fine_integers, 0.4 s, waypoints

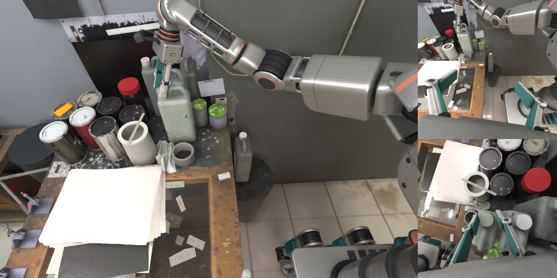R 702 -584 287, 33 16 -93, 42 -91 -1, 46. L 409 35 422, 3 -82 -57, -97 11 -20, 144. Camera 516 79 828, 3 -61 -79, -100 3 -6
70233,-58358,28686,-29328,-6471,-5569,4562,40934,3539,42244,14937,-18566,9929,14400

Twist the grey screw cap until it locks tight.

70064,-58225,28700,-26612,-12423,-5183,4564,40945,3562,42242,14934,-18567,9921,14400
